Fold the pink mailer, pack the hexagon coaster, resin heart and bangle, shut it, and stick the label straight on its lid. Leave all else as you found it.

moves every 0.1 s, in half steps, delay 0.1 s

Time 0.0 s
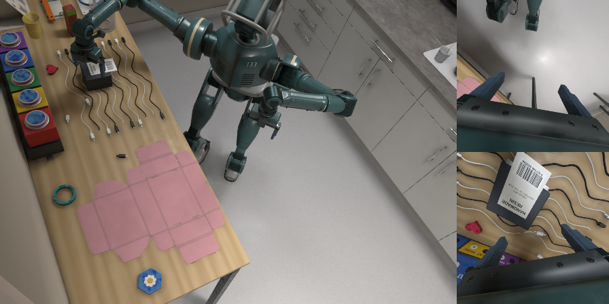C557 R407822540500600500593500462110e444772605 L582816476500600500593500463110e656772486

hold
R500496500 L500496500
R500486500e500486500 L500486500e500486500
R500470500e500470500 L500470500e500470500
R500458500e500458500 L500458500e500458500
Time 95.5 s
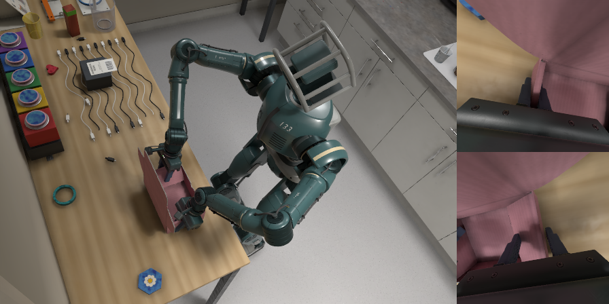C557 R491843433480596481453508588051e502752508 L508853384459588479454500589009e579763354

R455522485489502531500e492540499
R463518496489502521500e490540513
R473514501493500513500e492530516
R484510502
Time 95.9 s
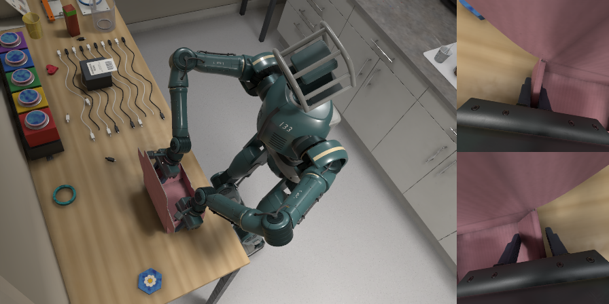C557 R483848430459588478454501589051e501760506 L508853384459588479454500589009e579763354

hold
hold
hold
R495502504500502500460
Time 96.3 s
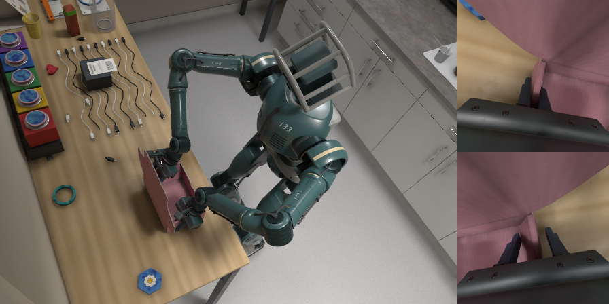C557 R481849430456587476453501588051e501762507 L508853384458588479454500589009e579763354

R495502507500502500460
R495502507501500502460
R494500505501500502460
hold
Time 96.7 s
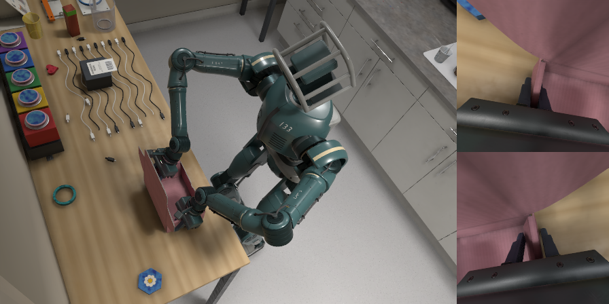C557 R481849431456587476453501588029e500762508 L507852384458588479455499589009e579763354

R493500508
R497502505
hold
hold
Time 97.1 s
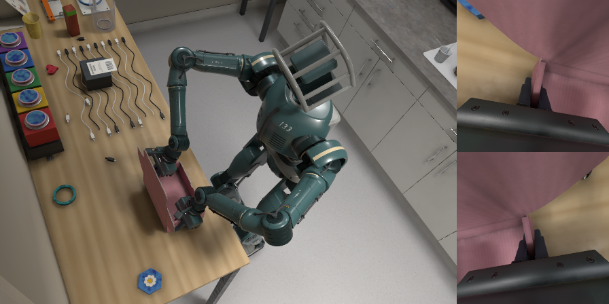C557 R479849432456587477454501589009e500762509 L507853384458588479454500589009e579764354

hold
R502508496
R502514496
R502520496
R499526496
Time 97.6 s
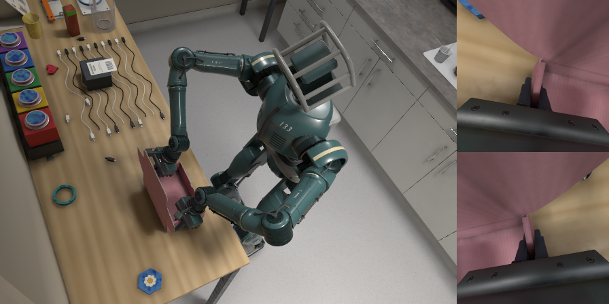C557 R479849432456587477454500589009e500762508 L508853384458588479454500589009e579764354

R499532496
R498534494
R499534496
hold
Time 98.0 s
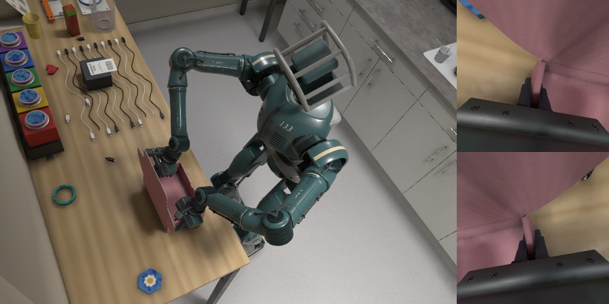C557 R479849432455586477454500589009e500763508 L508853384458588479454500589009e579764354

hold
R498534497500500497507
hold
R496532498500500500507
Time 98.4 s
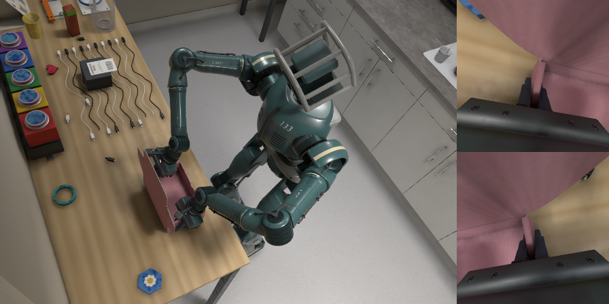C557 R479850432456586477454500589010e500763508 L508853384458588479454500589009e579764354

R495528497
R493530495
R492532496
hold
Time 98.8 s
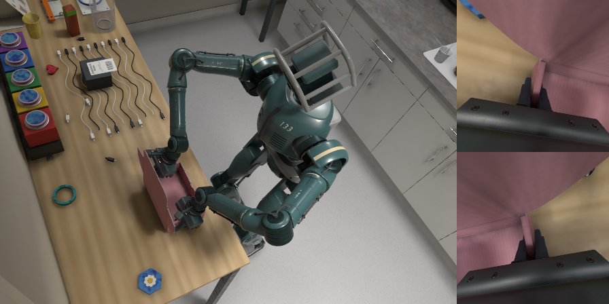C557 R480851432457588478454500589010e500763508 L508853384458588479454500589009e579764354

R492532496
hold
hold
hold
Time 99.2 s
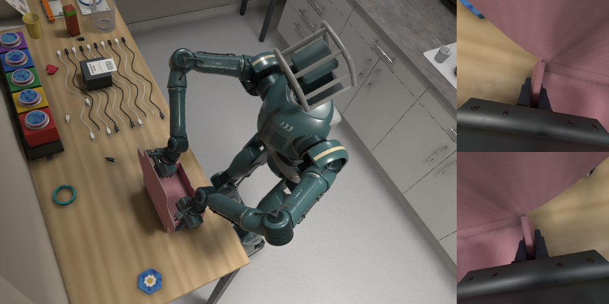C557 R480851432458588478454500589010e500763508 L508853384458588479454500589009e579764354

R492530496503500508514
R492528499509500511500e501520482
R492528496510500513500e501526479
R491528495508500514500e501528479
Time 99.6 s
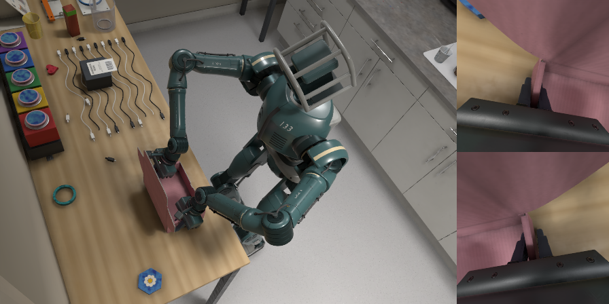C557 R480851433457588481453497588023e500764507 L508853384458588479454500589009e579764354

R492530493505502513500e501528479
R492530493504504512500
R493532491
R493532491
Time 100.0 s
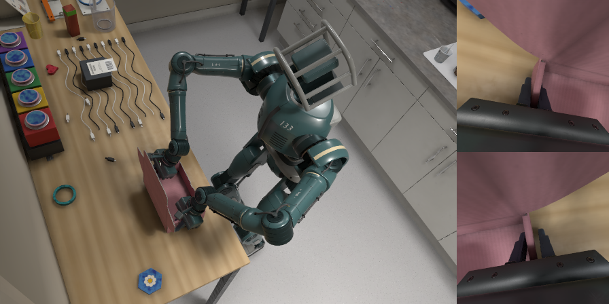C557 R479851433455588485452490587024e500765505 L508853384459588478454500589009e578763354

hold
hold
hold
R497502492485504504500 L496512498495502507515
R503470495478504497500 L497506500
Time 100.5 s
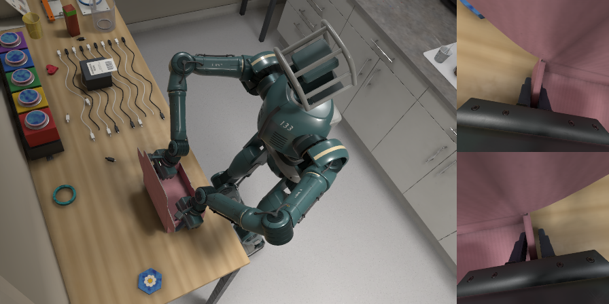C557 R480851433456588484451491587024e500765505 L508853384459588478454500589010e578763354

R516432508483504498500e500460546 L507480502495500507500
R533408522494502499500 L519448508497498505500
R533412548502504496500 L534416517501498502500e531450488
R520430574505504491500 L547406521502502496500e541436488
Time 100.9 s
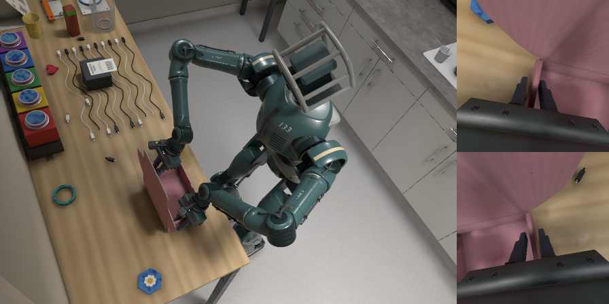C557 R485837435459588477452501588024e500758515 L511845385457588477453500588024e581761353

R504452593507504487500 L571420516506506488500e558440483
R497468606507506487500 L593438508510510480500
R495474611509506485500 L598452502510512477500
R494476609509506485500 L590462501511514479500
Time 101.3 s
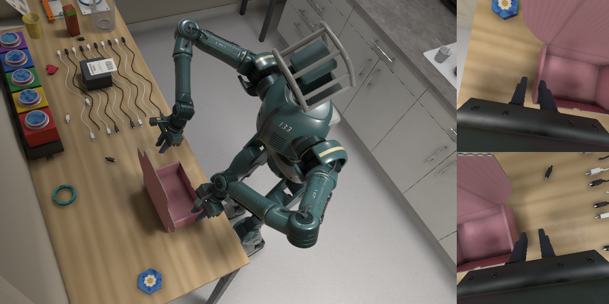C557 R486827456466592482456501590024e504751534 L527828387466592483458500591024e593749349

R492478600507506487500e534500588 L572472502509510483500
R494482589506504488500e535502577 L554480501507508487500
R496486569505504491500 L528490501
R497490548504504492500 L510498500
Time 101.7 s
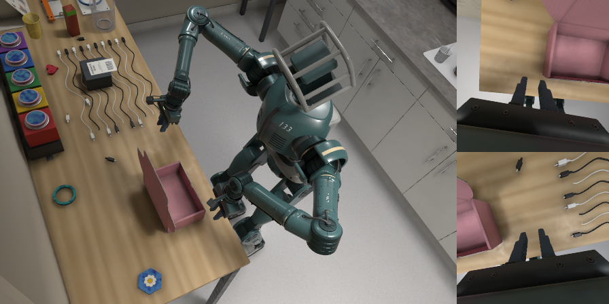C557 R485822477474596487460501591024e511752554 L541822387475596491464500593024e607747344

R497494525 L500502500499500498500
R497498510502500499500 L500502500
hold
hold
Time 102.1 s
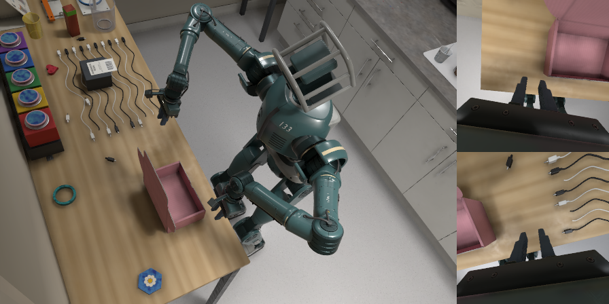C557 R484821482476597489461501592024e514753559 L541822387475596490464500593024e608746344

hold
hold
L500500500
hold
R501500502
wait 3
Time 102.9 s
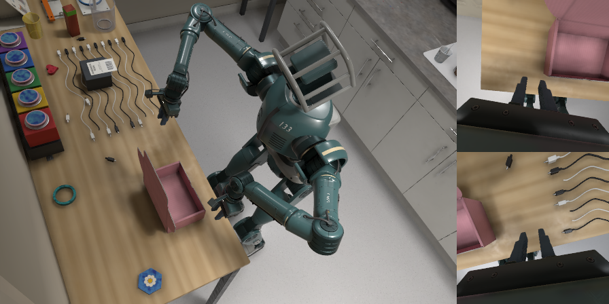C557 R484821482476597489461501592024e514753559 L541822387476596490464500593024e608746344

B501498502
B506494508
R500502500 L500500500 B513487516
B521480524
B526474530
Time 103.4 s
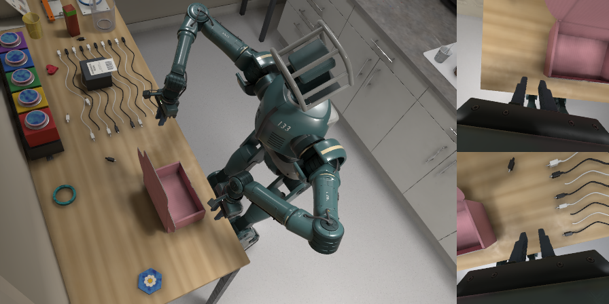C557 R481820480476597489459500591024e509753558 L540822387475596490462500592024e607747345

B530471535
B533469539
B535467540
B534468539
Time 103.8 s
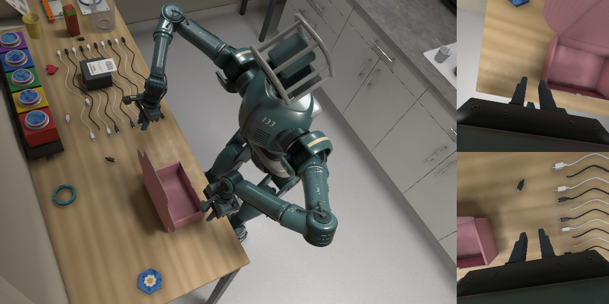C557 R464821472478597486449501586024e484753552 L532822385477596487453500588024e604747350

B532470537
B528474533
B522478527
B516484519
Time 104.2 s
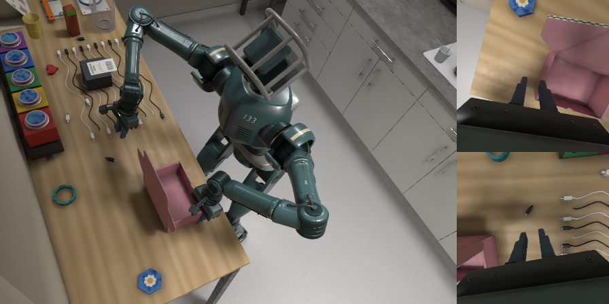C557 R446821460480597484440501580024e457753543 L524822382479596485443500582024e599747355

B509491511
hold
hold
hold
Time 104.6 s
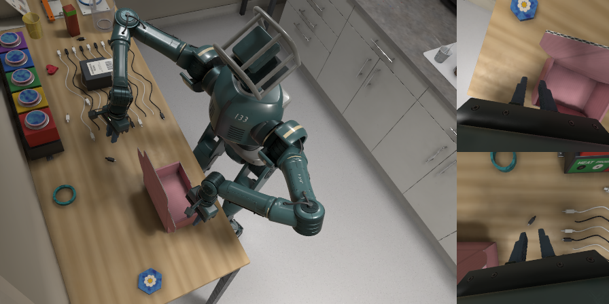C557 R440821456480597483437501578024e448753539 L521822380479597484440500580024e597747357

hold
hold
hold
hold
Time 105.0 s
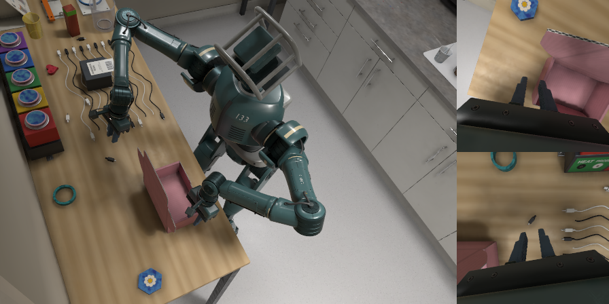C557 R441821456480597483437501578024e449753539 L522822380479596484440500580024e597747357

R499516498502524493520
R498536497505552486500
R497550492506572482500
R497556492507582479500
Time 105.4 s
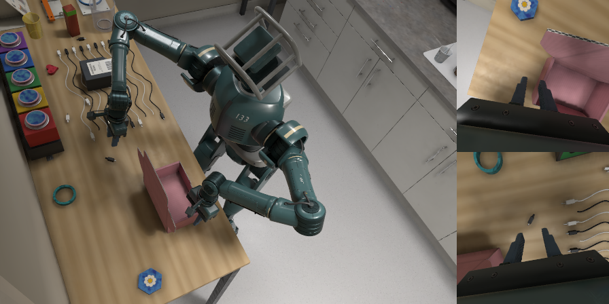C557 R441826456484598490459503591041e447754535 L522822380479596484440500580024e597747357

R499554493505580481500e490510455
R499550493504574482500
R499538493503560485500
R499528496504544489500
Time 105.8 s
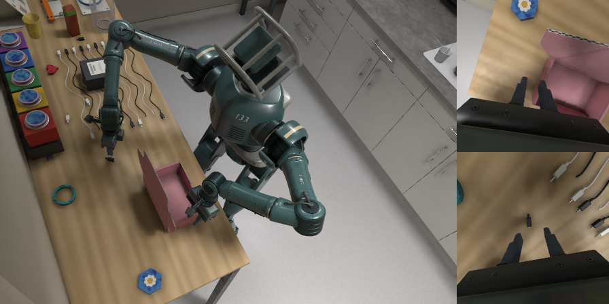C557 R440837454496600499515502599044e445756526 L522822380479596484440500580024e597747357

R500514497501522494500
hold
R500500500500500500500
hold
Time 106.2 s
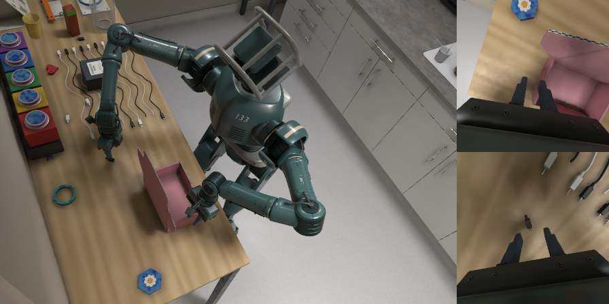C557 R440840453500600500529500596044e444758524 L522822380479596484440500580024e597747357

R499504498
R493524495500496500500
R488546491500492500500
R489550493500492500500
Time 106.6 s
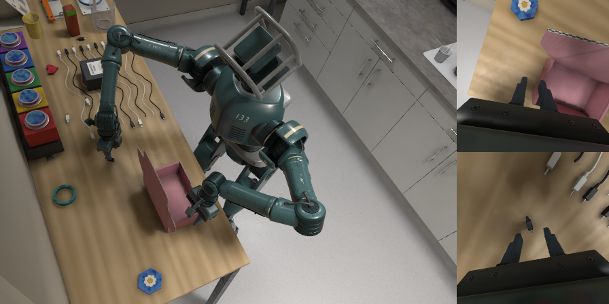C557 R439843453500600500528500596044e444759522 L522822380479596484440500580024e597747357

R493542495
R499534498500498500500
R500530500
R500520500
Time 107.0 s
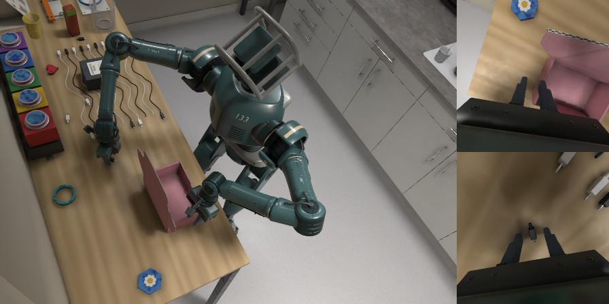C557 R438852452500600500524500597044e443764519 L522822380479596484440500580024e597747357

hold
hold
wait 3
R500498500
hold
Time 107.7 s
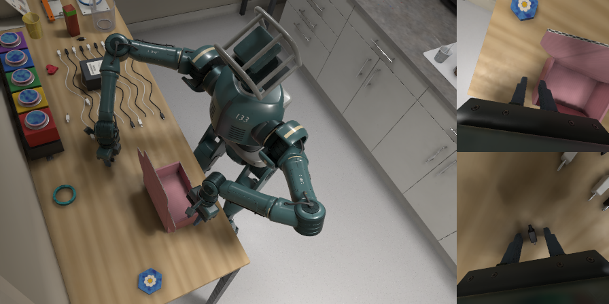C557 R438854452500600500524500597044e443765518 L522822380479596484440500580024e597747357

hold
hold
R500500500500500500495
hold
R500500500500500500495
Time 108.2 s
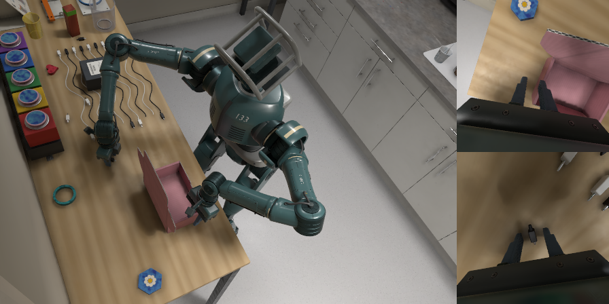C557 R438854452500600500524500597039e443765518 L522822380479596484440500580024e597747357

R500500500500500500495
R500500500500500500495
R500500500500500500495
R500500500500500500495
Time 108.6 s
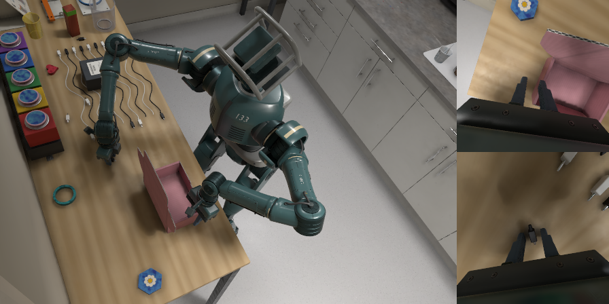C557 R438854452500600500524500597029e443765518 L522822380479596484440500580024e597747357

R500500500500500500495
R500500500500500500495
R500500500500500500495
R500500500500500500495
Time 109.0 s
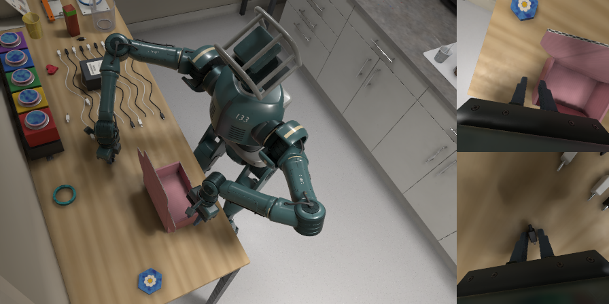C557 R438854452500600500524500597019e443765518 L522822380479596484440500580024e597747357

R500500500500500500495
R500500500500500500495
R500500500500500500496
hold
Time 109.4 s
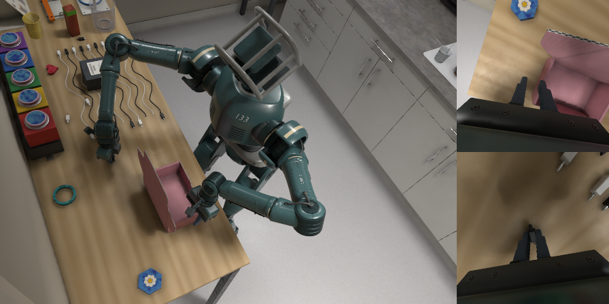C557 R438854452500600500524500597012e443765518 L522822380479596484440500580024e597747357

R500500500500500500496
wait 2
R521486511500486500500
R540474522500472500500e502498532
R544482524500470500500
R536500520500474500500
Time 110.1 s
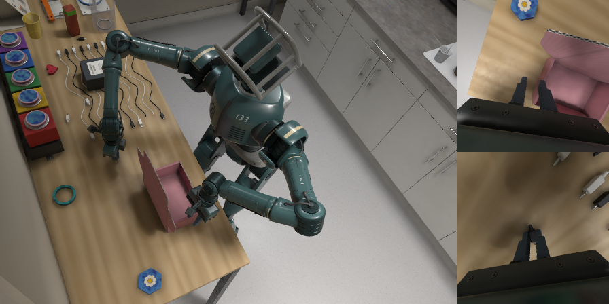C557 R443851454500600500512500599012e443764522 L522822380479596484440500580024e597747357

R523514513500484500500
R511520504
R503514500
R500506500
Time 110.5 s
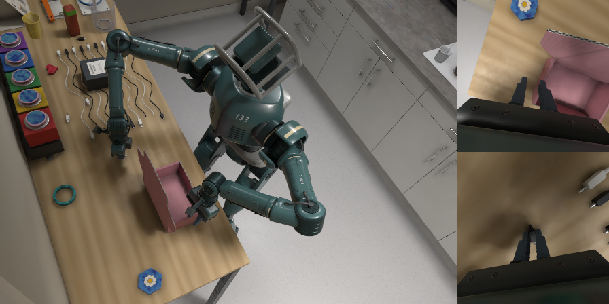C557 R448853456500600500502500600012e443765524 L522822380479596484440500580024e597747357

hold
hold
R500500500500500500522
hold
hold
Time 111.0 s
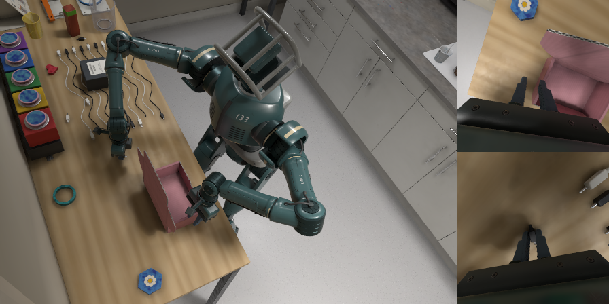C557 R448854456500600500502500600018e443766524 L522822380479596484440500580024e597747357

hold
R500496500
R499476498
R499452498
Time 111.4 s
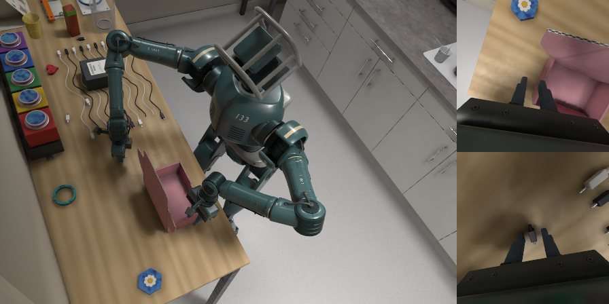C557 R448854456500600500502500600034e443766524 L522822380479596484440500580024e597747357

R500440500
R500438500
R500446500
R500460500
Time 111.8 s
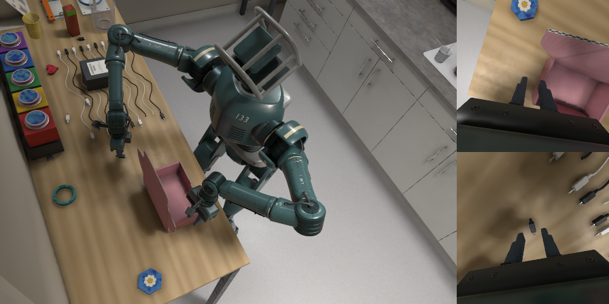C557 R448842456500600500502500600034e444761527 L522822380479596484440500580024e597747357

R500480500502500499500
hold
hold
hold
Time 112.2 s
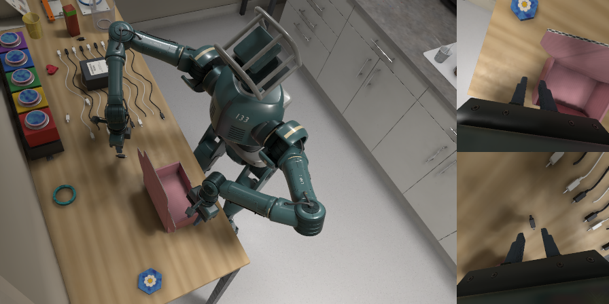C557 R448836456500600500502500600034e445760528 L522822380479596484440500580024e597747357

hold
R500500500
L506498482500500500540
L516492452500502500540
L527486421500502500540
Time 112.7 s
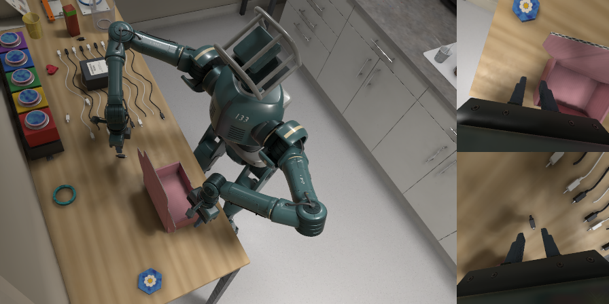C557 R448836456500600500502500600034e445760528 L522822378479596484440500580032e599747357

L534482397500504500540
L522482386500504500540e559520504
L497484383501504502540e517506502
L459490392498504501537
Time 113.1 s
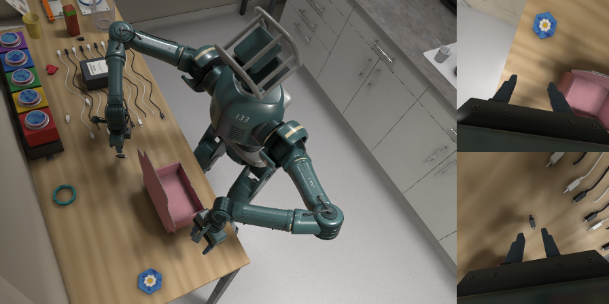C557 R448836456500600500502500600034e445760528 L527818355478596485442500582068e612752357

L422496411
L400512434498504501500
L392534453498504501500
L399556472498504501500
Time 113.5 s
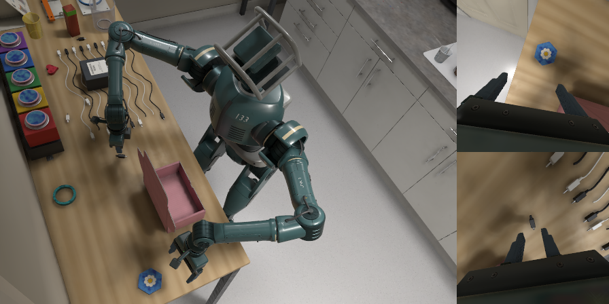C557 R448836456500600501502499600034e445760528 L510819337478596485445500583100e599752355

L417572491498504501500e408526503
L438572503
L457560506498502501500
L472542507
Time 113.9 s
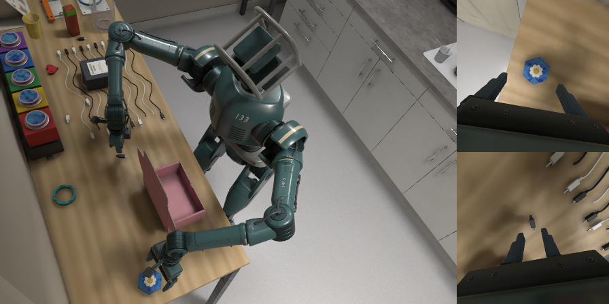C557 R448836456500600501502499600034e445760528 L494834335477596485446500584100e579757356

hold
L497502502
hold
hold
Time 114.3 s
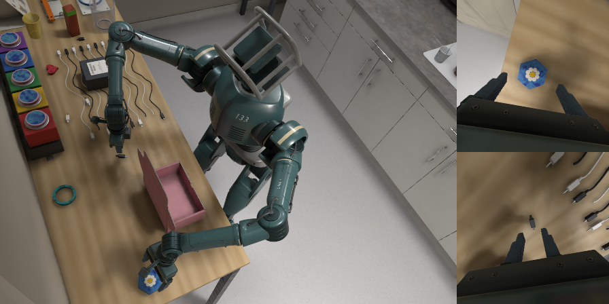C557 R448836456500600500502500600034e445760528 L492837336477596485447500585100e575760356

L496518498
L495534497
L495544497
L493542495
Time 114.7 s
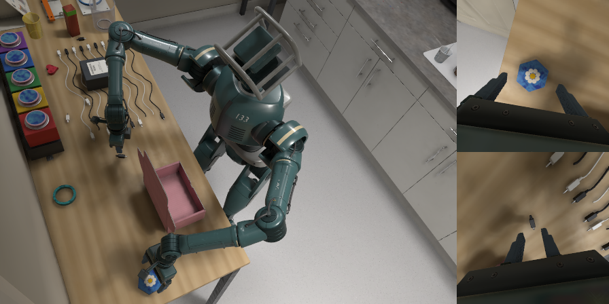C557 R448836456500600501502499600034e445760528 L491842336477596485447500585100e574762356

L495536497
L496532498
L496528498
L496528498
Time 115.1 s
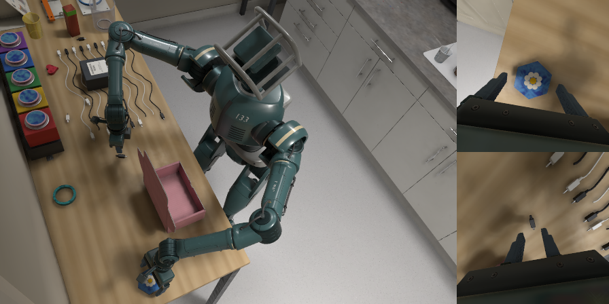C557 R448836456500600501502499600034e445760528 L490850335477596485447500585100e571767357

L496526498
L498524497
L500514497
L500504500
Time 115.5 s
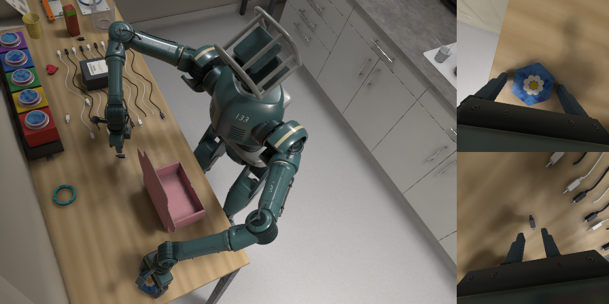C557 R448836456500600501502499600034e445760528 L489855334477596485447500585100e569770357

hold
hold
L500500500500500500460
L500500500500500500460
L500500500500500500460
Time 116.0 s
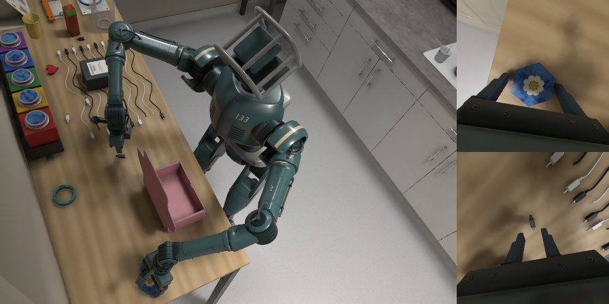C557 R448836456500600501502499600034e445760528 L489855334477596485447500585091e569770357

L500500500500500500460
L500500500500500500460
L500500500500500500490
L500500500500500500490
L500500500500500500490
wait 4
L504470502
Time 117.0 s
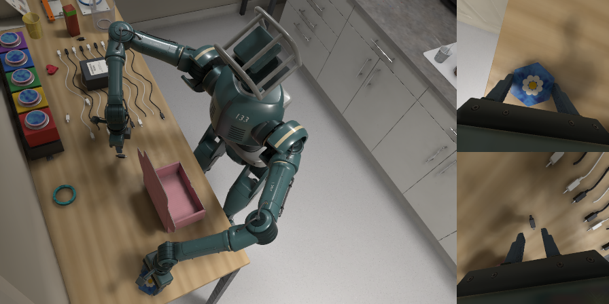C557 R448836456500600501502499600034e445760528 L489855334477596485447500585077e569770357

L507440505
L507418505
L511414507
L528406513e546444497
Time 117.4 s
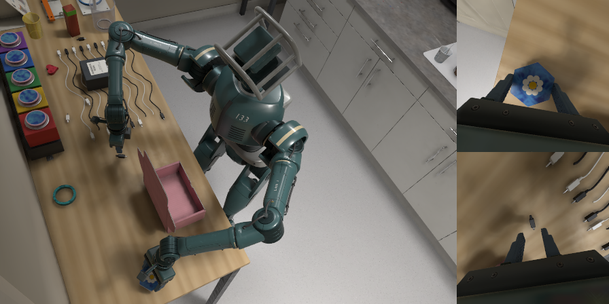C557 R448836456500600501502499600034e445760528 L491842335476596485447500585077e573765356

L553406522502502499500e566442497
L583432531502504499500e595458494
L608466540500506500500e616480495
L619484544500506500500e626494502
